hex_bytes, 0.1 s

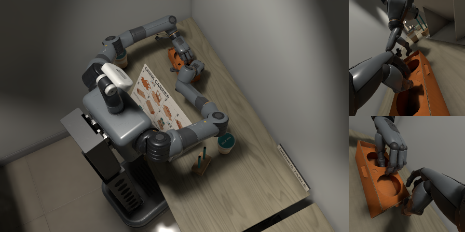R 44 1717 1073, 6 99 10, 50 -12 86, 19, tips 14 21 108, 26 69 109, 6 44 75, -13 40 67. L -15 1728 1162, 23 93 -30, -53 38 76, 16, tips 17 -29 124, 25 -64 125, 6 -58 121, -14 -63 121. Base. Camera 1792, -4 90 43, 100 4 0

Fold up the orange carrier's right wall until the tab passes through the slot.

800800800800800800C7C81A806801800800800800800800800800800800800800800800800FE2800800800800800800800800800800800800800800800
